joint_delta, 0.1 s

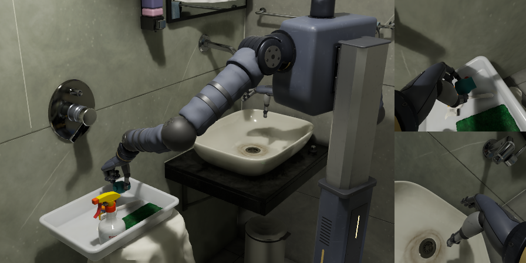R joints -3 25 -14 117 16 -44 9, 519 -182 944, 41 12 -90, 86 27 43, 96, tips 15 -12 123, 21 106 124, 4 106 125, -13 107 122, -28 104 102. L joints -6 59 -15 87 37 -40 38, 448 509 815, -6 -2 -100, -94 -33 6, 24, tips 15 -20 124, 15 -73 125, 6 -45 63, -10 -42 56, -22 -42 51. Torso joints 811. Base. Camera -911 1148 1622, 75 -54 -38, -58 -81 0

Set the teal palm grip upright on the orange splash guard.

Rt500500500 L551474468556316315555485t501486497i502514497m500500500r500500500l501500500 B500500500
